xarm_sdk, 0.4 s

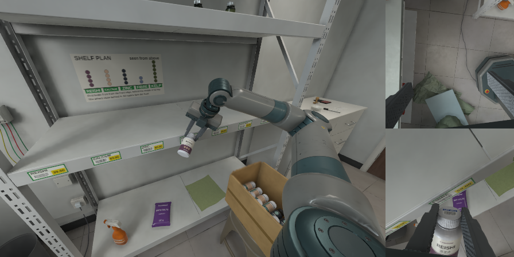R 549 -411 782, 53 1 -85, -69 -58 -44, 37. L 503 550 1105, 0 0 -100, 0 -100 0, 128. Base. Head -40 28. Camera 124 -59 1107, 68 -57 -46, -64 -77 0
right.set_servo_cartesian([549.0, -410.8, 781.5, -152.8, -17.7, -58.8])
right.set_gripper_position(248)
left.set_servo_cartesian([503.5, 549.7, 1104.7, -180.0, 0.1, 0.0])
left.set_gripper_position(850)
base.move(0.0, 0.0, 0.0)
head.move(-40.1, 27.5)

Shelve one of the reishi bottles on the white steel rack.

right.set_servo_cartesian([614.8, -324.0, 843.3, -149.9, -26.9, -52.8])
right.set_gripper_position(0)
left.set_servo_cartesian([503.5, 549.9, 1104.7, -180.0, 0.0, 0.0])
base.move(-0.1, -0.1, 0.0)
